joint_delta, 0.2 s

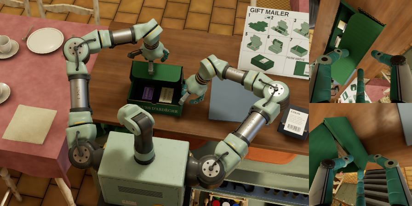R joints 106 38 -104 106 -89 73 14, 478 -84 86, 0 39 -92, -87 -45 -19, 40, tips 0 -28 147, 24 14 146, -25 14 146. L joints 122 19 -104 89 -104 100 96, 544 64 220, 24 1 -97, 48 87 12, 62, tips 0 38 146, 36 -20 147, -33 -19 147. Torso joints 293. Base. Camera -684 -191 1555, 60 13 -79, 18 -98 -3

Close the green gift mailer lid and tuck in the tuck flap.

R495496493505489495510504t500500500i500500500m497509503 L500537509666412444668501t500500500i500499501m500500500 B500500500
